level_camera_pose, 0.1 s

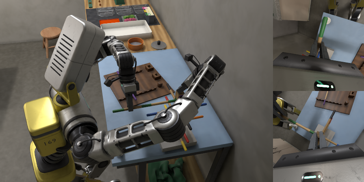R 194 688 764, -43 84 32, 59 0 81, 8. L -24 748 711, 9 93 -36, -22 37 90, 10. Base. Camera 1005, 0 68 74, 100 0 0
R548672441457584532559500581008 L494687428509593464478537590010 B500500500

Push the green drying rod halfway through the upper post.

R549674441457585531559500581000 L495687428509593464478537590000
